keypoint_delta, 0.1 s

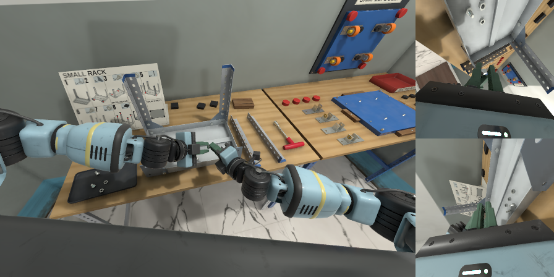R 22 450 352, -52 27 81, 32 94 -11, 6. L -10 456 356, 63 57 53, -4 -65 76, 16. Base. Head 5 49. Camera 576, 0 75 66, 100 0 0

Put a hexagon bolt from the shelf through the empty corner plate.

R500500500502506499498494501 L500500500501510488499490511 B500500500 E500500
